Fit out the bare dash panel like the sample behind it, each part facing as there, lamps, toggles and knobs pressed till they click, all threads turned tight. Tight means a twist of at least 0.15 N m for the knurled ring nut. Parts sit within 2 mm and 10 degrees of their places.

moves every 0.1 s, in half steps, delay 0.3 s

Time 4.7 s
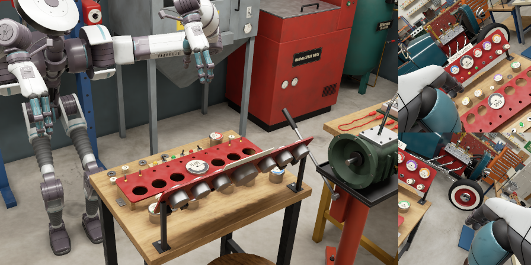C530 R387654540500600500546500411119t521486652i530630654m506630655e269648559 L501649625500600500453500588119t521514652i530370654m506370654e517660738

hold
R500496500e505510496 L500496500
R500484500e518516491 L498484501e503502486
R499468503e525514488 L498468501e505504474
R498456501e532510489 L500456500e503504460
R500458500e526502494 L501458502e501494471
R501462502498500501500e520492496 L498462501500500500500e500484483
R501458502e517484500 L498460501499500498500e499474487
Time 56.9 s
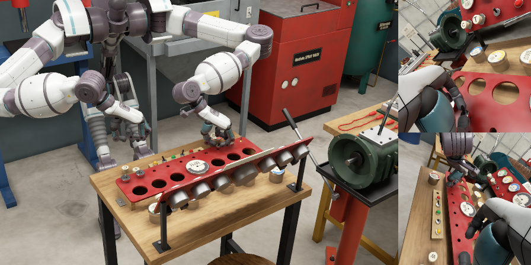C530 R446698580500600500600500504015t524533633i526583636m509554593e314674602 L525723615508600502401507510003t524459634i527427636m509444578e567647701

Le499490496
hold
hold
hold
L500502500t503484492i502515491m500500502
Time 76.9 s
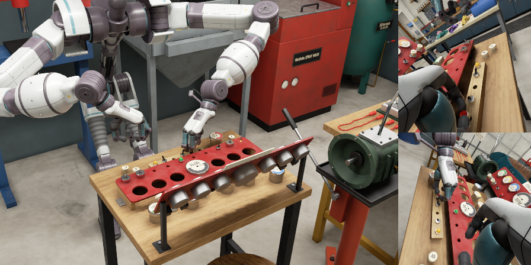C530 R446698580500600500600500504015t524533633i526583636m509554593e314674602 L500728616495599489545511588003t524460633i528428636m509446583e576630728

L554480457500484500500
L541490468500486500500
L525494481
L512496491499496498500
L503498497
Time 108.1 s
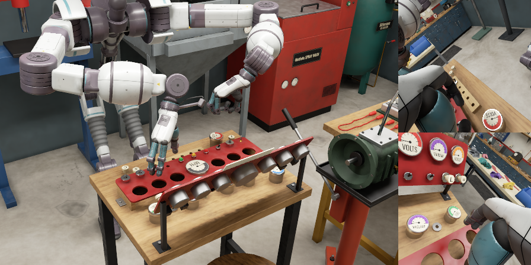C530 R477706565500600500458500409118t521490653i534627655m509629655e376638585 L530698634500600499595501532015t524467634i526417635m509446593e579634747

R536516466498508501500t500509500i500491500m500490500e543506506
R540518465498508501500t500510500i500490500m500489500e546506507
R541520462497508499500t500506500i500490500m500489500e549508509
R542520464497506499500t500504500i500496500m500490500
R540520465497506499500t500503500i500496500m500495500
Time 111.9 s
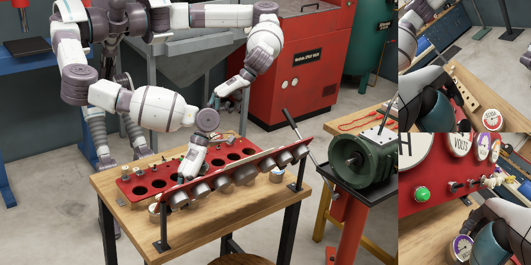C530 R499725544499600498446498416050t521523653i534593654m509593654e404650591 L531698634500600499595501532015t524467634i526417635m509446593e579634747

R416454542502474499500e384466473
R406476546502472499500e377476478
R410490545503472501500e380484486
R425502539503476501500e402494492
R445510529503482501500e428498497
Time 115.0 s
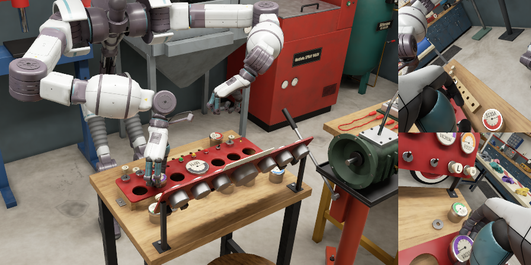C530 R471720559501600499471499404050t521522653i534593655m509592654e365643585 L531698634500600499595501532015t524467634i526417635m509446593e579634747

hold
hold
hold
R500502500t502512498i499493499m500495499 L483506490
Rt501504500i500498500m500498500 L465512477499500503500
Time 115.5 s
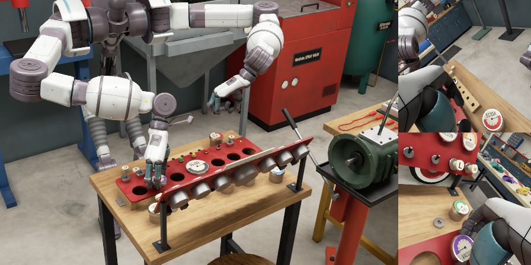C530 R471721559501600499471499404050t521522653i534593655m509593654e365644585 L531698634500600499595501531015t524467634i526417635m509446593e579634747

Rt500499500i500501500m500501500 L442520463e497502454
R497498499 L429526453500500504500e495500444
R494480500500498500500t500499500i500501500 L419530448498500505500e491508428
R486460501500492500500t500499500m500501500 L416532447498500505500e489512429
R459444506500474500500t500497500i500503500m500503500 L415532448498500505500e486514426
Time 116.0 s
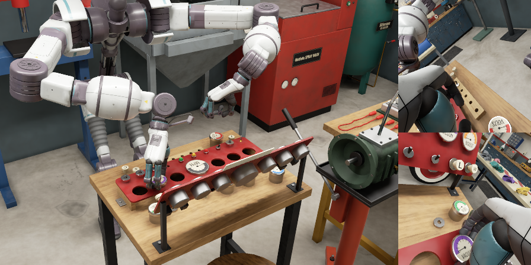C530 R471721559501600499471499404053t521521653i534594655m509594655e365644585 L520701627498600498595503531015t524467634i526417635m509446593e578634738

R431434506500456500500t500495500i500506500m500507500 L416528445496500506500e483512425
R409440510500444500500t500495500i500506500 L414534446e480518424
R401444512502438499500 L414534446497500503500e475520422
R400440510502436499500 L416534445498500505500e475520426
R401444512502436499500 L419538448496500506500e470522424
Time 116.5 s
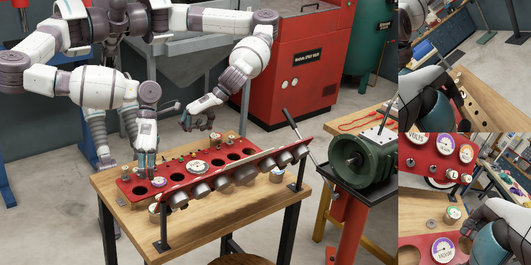C530 R461710560501600499493499400061t521517653i534599655m509599654e352637585 L501709615494600498595507531015t524467634i526417635m509446593e575636723

R400448514502436499500 L426542454498500505500e470528430
R400442510502436499500 L435532457497500503500e473522442
R397450513502436499500 L452536472e478524457
R399446510502436499500 L470528480496500501500e485518474
R401446512502436499500 L486518493e494510490
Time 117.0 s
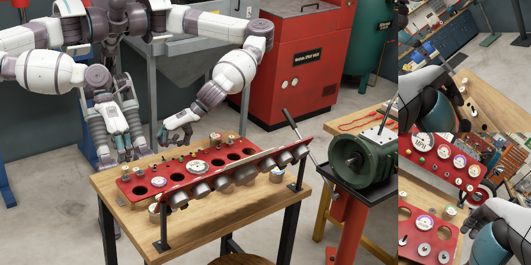C530 R434694564500600499552499415065t521515653i534601655m509601654e304631602 L478719600490599497595511531015t524467634i526417635m509446593e567643700

R405448510502438499500 L497506497
R409452510502440499500
R415458508504446500500
R431466506504456500500
R449476503503468501500
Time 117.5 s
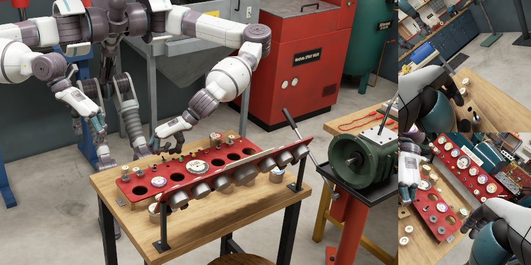C530 R411682567500600499587499450066t521515653i534601655m509601654e283632618 L474723598489599495594512531015t524467634i526417635m509446593e565645696

R473486502502482499500
R490496502503492501500
hold
hold
hold
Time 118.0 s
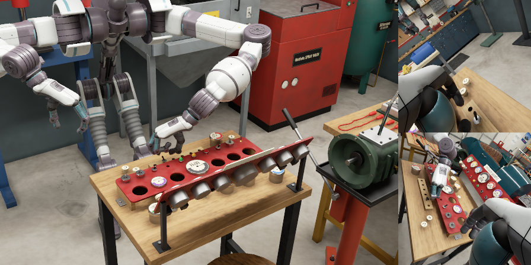C530 R398676569501600500598499478066t521515653i534601655m509601654e274634627 L474723598489599495594512531015t524467634i526417635m509446593e565645696

hold
L499510507
L496522512502500499500
L496530512
L495530509
L498528505
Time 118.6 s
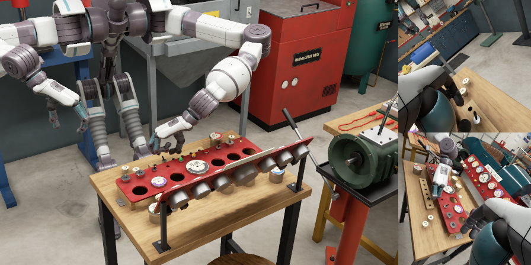C530 R398676568500600501598500478066t521515653i534601655m509601654e274634627 L474724598489599495594512531015t524467634i526417635m509446593e565646697

L499524503e496510495
L500516500e499502498
L500510500
R500500500
L500500500
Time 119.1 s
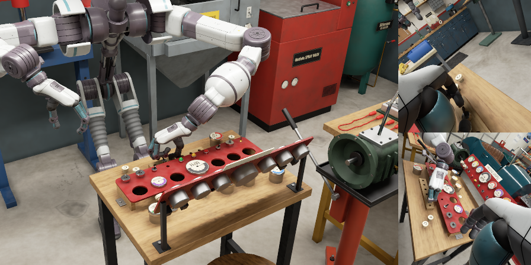C530 R398676568500600501598500478066t521515653i534601655m509601654e274634627 L473731600489599496594511531015t524467634i526417635m509446593e564649696

hold
hold
Lt500497500i501504500
Lt500495500i501505500
Li501505500
Li500505500
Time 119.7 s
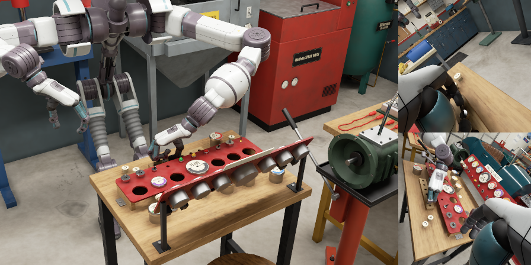C530 R398676568500600501598500478066t521515653i534601655m509601654e275634627 L473732600489599496594511531015t524467634i526417635m509446593e564649696

Li500505500
Lt499498500i500505500
Lt500498500i501505500
Lt500496500i501505500
Lt500499500i500501500
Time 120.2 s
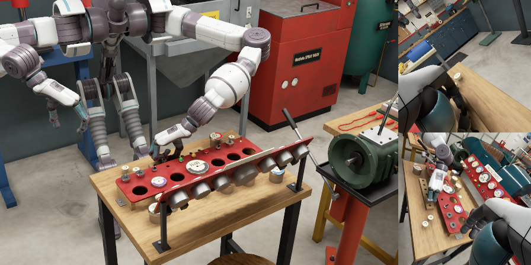C530 R398676568500600501598500478066t521515653i534601655m509601654e275634627 L473732600489599496595511531006t524462634i527425636m509446593e564649696

Lt500497498i500503498m500500499
Lt501494497i501506496m500500496
Lt501492496i502508495
L500500500m500500496
L500498500t501491496i502509495m500500496
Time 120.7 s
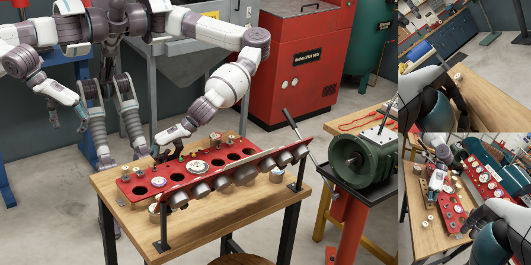C530 R398676568500600501598500478066t521515653i534601655m509601654e275634627 L473732600489599496595511531003t524461634i527428636m509446592e564649696

L500486500m500500496
L500466500m500500496
L501450497500486500500
L503444492500462500500m500500496e511432517
L504454490500448500500e509414516
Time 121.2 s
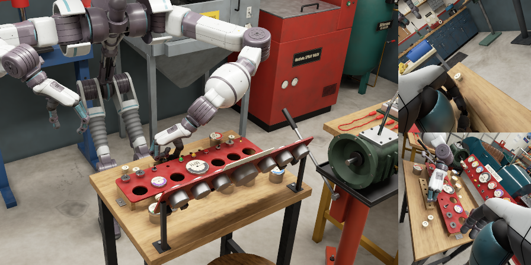C530 R398676568500600501598500478066t521515653i534601655m509601654e275634627 L473731600489599496594511531003t524461633i528428636m509446586e564649696

L505472491500450500500m500499497e501414508
L504488494500458500500e496424501
L503492492500460500500e488420492
L502494495500460500500e491438493
Re500500500 L500490496500462500500e500480504
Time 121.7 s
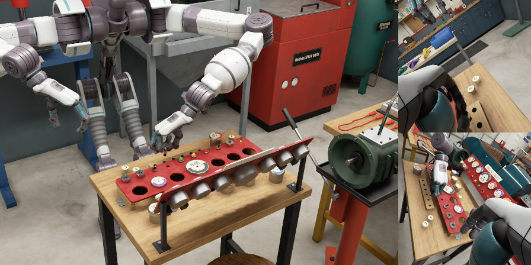C530 R398675569500600501598500478066t521515653i534601655m509601654e274633627 L474720598491599493579511561004t524461633i528428636m509445580e566629699

Re499500498 L500494496500464500500e512532513
L504496494500462500500e515564516
L505494491500452500500
L504492488499440498500
L503496486499430498500
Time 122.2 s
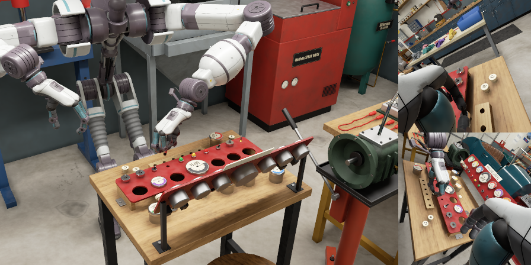C530 R398676568500600501598500478066t521515653i534601655m509601654e275634627 L474718597494599491557511581004t524461633i528428636m509445580e566624700

L502496484499426498500e481548462
L504496483499424498500e470530445
L504496483499424496500e460522432
L505500485501424497500e452520424
L504500483501424497500e443518417
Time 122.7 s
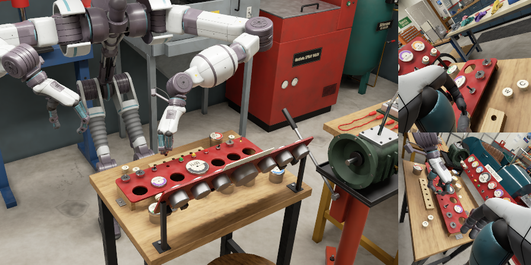C530 R398676568500600501598500478066t521515653i534601655m509601654e274634627 L476717594499599490507510599004t524461633i528428636m509445580e566640698

L504502483503424497500e438510415
L502504484502424495500e430502412
L505506485502424495500e428508417
L505508485503424497500e432512426
L505512485503428497500e428486428
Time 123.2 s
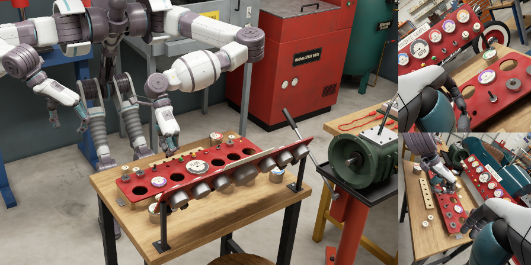C530 R398676568500600500598500478066t521515653i534601655m509601654e275633627 L478716589506599491438510578004t524461633i528428636m509445580e551645677

L503516486503434497500e430458433
L503512490503452497500e443456449
L501506497503476497500e471476475
hold
hold
